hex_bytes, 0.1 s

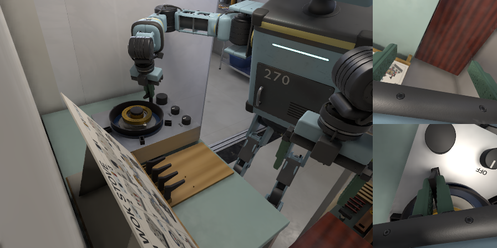R -111 468 832, 9 96 25, 94 0 -33, 8. L 258 328 295, 0 100 0, 75 0 -66, 110. Base. Camera 1426, 4 59 81, 100 -8 0

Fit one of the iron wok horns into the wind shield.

7F67FD81E800800800FEF800800800800800800000800800800
